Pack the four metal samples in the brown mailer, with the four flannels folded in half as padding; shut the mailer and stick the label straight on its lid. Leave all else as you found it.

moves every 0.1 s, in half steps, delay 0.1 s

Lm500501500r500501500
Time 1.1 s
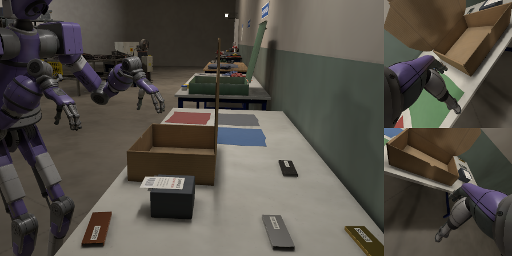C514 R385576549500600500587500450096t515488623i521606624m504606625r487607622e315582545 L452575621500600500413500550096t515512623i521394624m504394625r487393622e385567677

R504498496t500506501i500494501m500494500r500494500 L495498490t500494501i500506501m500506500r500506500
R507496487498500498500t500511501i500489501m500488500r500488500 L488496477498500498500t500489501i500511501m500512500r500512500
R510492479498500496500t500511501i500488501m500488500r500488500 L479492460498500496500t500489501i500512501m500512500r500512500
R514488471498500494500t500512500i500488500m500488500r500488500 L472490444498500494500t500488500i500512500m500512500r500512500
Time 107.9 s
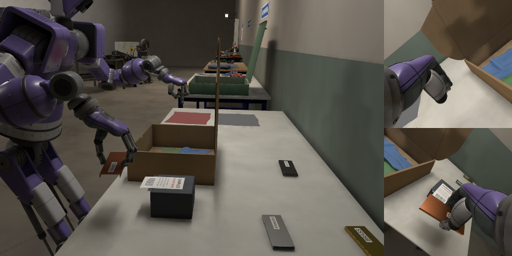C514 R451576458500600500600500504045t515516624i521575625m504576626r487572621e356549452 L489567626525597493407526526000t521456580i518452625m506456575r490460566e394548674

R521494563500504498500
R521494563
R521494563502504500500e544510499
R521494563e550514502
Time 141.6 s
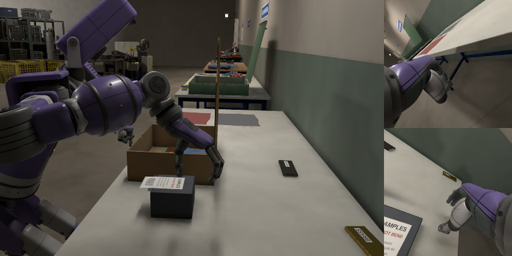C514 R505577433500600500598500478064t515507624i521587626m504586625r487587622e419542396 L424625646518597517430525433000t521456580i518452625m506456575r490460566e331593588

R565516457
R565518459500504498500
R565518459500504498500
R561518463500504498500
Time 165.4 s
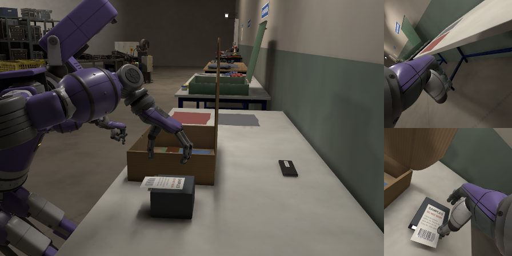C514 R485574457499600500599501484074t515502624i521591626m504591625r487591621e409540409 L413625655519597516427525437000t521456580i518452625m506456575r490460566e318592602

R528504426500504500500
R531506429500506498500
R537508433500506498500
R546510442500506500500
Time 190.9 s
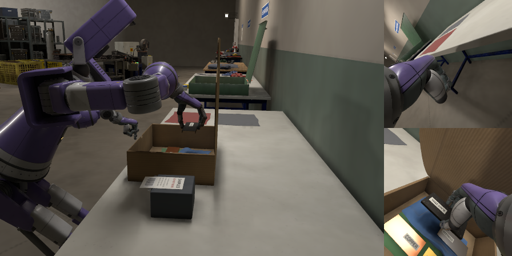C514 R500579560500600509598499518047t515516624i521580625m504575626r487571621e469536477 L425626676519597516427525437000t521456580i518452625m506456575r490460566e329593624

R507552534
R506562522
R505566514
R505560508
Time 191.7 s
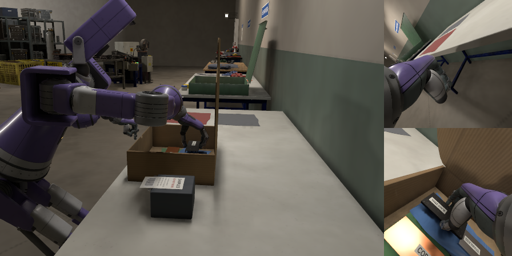C514 R503601568500600509598499518047t515516624i521580625m504575626r487571621e471548483 L425625676519597516427525437000t521456580i518452625m506456575r490460566e329592623

Re500500498
hold
R500500500
hold
R500504500
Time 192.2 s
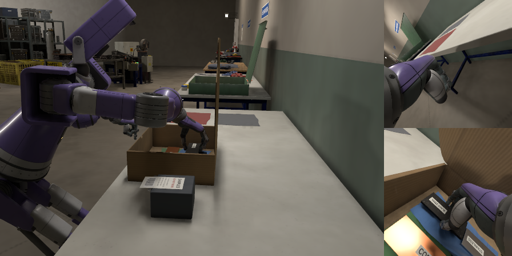C514 R503603568500600509598498518047t515516624i521580625m504575626r487571621e471548484 L425625676519597516427525437000t521456580i518452625m506456575r490460566e329592623

R500506500
R500508500
R500508500
R500508500
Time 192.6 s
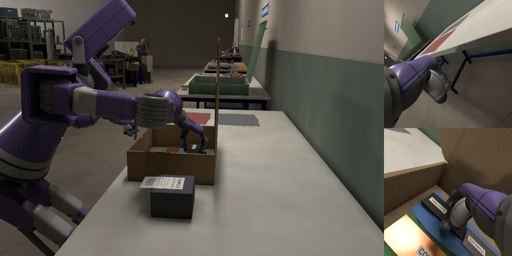C514 R503604568500600509598498518047t515516624i521580625m504575626r487571621e471549484 L425625676519597516427525437000t521456580i518452625m506456575r490460566e329592623

R500506500
R500506500
R498508500
R498508500
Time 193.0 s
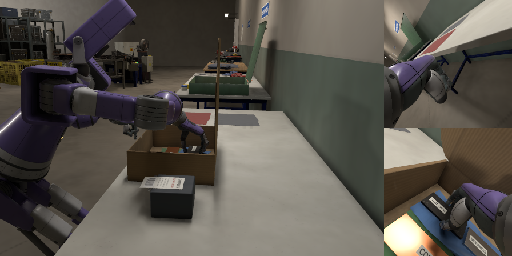C514 R503606568500600509598498518047t515516624i521580625m504575626r487571621e471550484 L425625676519597516427525437000t521456580i518452625m506456575r490460566e329592623

R500508500
R500508500
R500508500
R500508500
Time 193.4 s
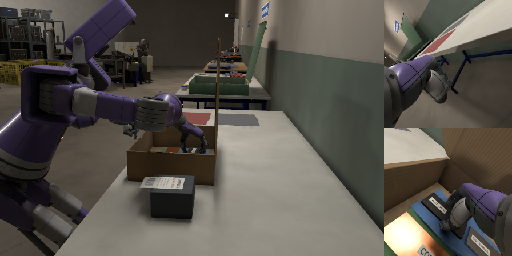C514 R502608568500600509598498518047t515516624i521580625m504575626r487571621e471551484 L425625676519597516427525437000t521456580i518452625m506456575r490460566e329592623

R500508500
R500498500
hold
hold
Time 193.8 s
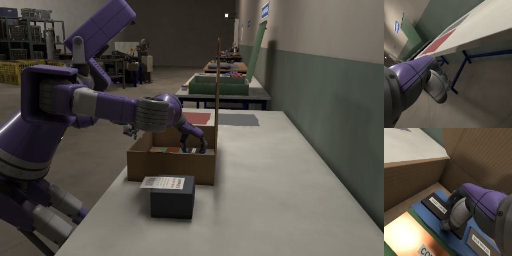C514 R502608568500600509598498518047t515516624i521580625m504575626r487571621e471552484 L425625676519597516427525437000t521456580i518452625m506456575r490460566e329592623

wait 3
R500500500t501519497i500488499m501493499
Rt500509499i500495499m501500499r500506501
Rt500496500i500504500m500509500r501509501
Rt500491500i500507500m500512500r500514500
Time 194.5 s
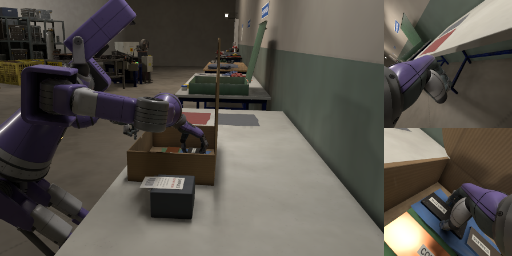C514 R502608568500600509598498518049t515515624i521581625m504577625r487576622e471551484 L425625676519597516427525437000t521456580i518452625m506456575r490460566e329592623

Rt500490500i500507500m500511500r500512499
Rm500506500r500510499
Ri500501500r500504500
Rt500499500r500501500
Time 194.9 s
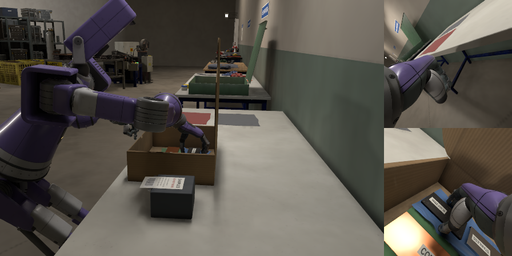C514 R502608568500600509598498518066t515506624i521587626m504587625r487588622e471551484 L425625676519597516427525437000t521456580i518452625m506456575r490460566e329592623

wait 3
Rm500501499
hold
hold
R500498500m500501500 L500498500
R500488500m500500501e492522497 L500488500e500492500
R500474500e486532497 L502474500e502482498
R502462500500500498500t500501500e482520499 L502462500e502472498
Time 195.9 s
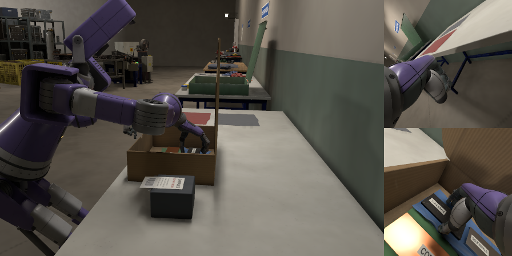C514 R502604568500600509598498518066t515506624i521587626m504588625r487588622e470555483 L425622676519597516427525437000t521456580i518452625m506456575r490460566e330590623

R502452500e484506503 L500456500500500498500e500466500
R500442500e484500505 L500444500e498464506
R500450500e486494505 L500450500e500468506
R500456500e486488505 L502456500e502468504
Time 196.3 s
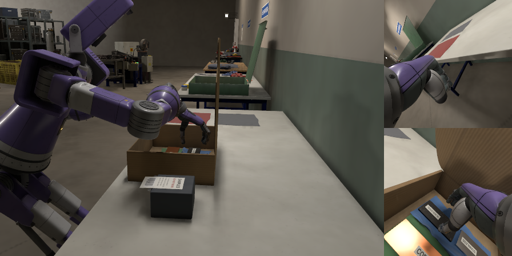C514 R503594568501600509598498518066t515507624i521587626m504587626r487588622e467555484 L425612676520597517427526437000t521456580i518452625m506456575r490460566e329585624

R500460500e486484505 L502460500e502470500
R500458500e486480505 L500460500e502468500
R500458502e486478505 L500458500e502468500
R500460502e487478507 L500460500e502468500
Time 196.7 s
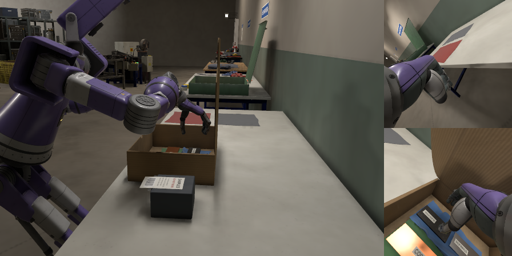C514 R503585568501600509598497518066t515507624i521587626m504587626r487588622e464552485 L425603676520597516427526437000t521456580i518452625m506456575r490460566e330578624

R500458500500500498500e485478507 L500458500e502468500
R500458500e483478507 L500460500e502468500
R500460500e481480508 L500460500e502468498
R500464500e477482510 L500460500e502468498
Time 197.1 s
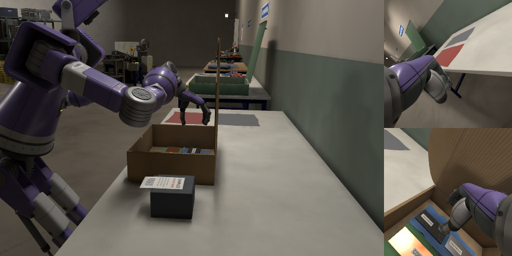C514 R503574568502600509598497518066t515507624i521587626m504587626r487588622e460546488 L425593676520597516427526437000t521456580i518452625m506456575r490460566e331569624

R498470500500500502500e473484512 L498466500e502468494
R498482500e471492512 L498480500500500502500e503474492
R498500500500500502500e477512512 L498496500
Re489516509 L498502500
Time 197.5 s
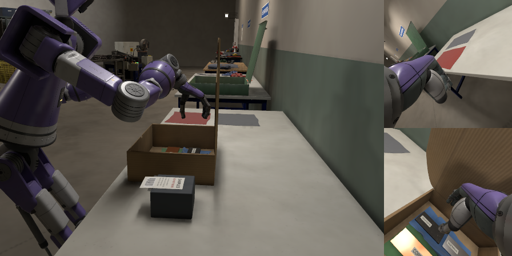C514 R502570568500600509598498518066t515507624i521587626m504587626r487588622e454545490 L425588677519597517427525437000t521456580i518452625m506456575r490460566e331563623

hold
R502494500
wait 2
Lt500500507i499493502m500500503
L500498500t498507527i499475504m499496519r500501511
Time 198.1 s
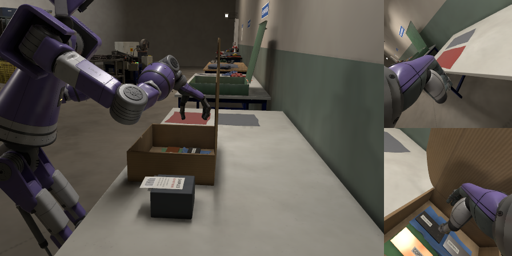C514 R502571568500600509598498518066t515507624i521587626m504587626r487588622e454546491 L425589676519597517427525437000t521456580i518452625m506456575r490460566e331564623

Lt496530542i501456502m498475542r499492536
Lt495548536i502457500m498451546r498458554
Lt496549517i504464496m499443530r498440544
Lt498530503i503478496m500465511r499444520
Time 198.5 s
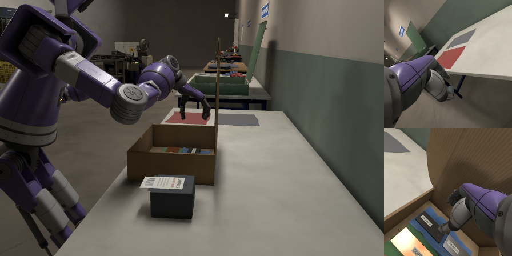C514 R502571568500600509598498518066t515507624i521587626m504587626r487588622e454546491 L425589676519597517427525437058t516490624i518411628m504424622r488441614e331564623

Lt499513498m500480500r500472502
Lt500506499r500486497
hold
hold
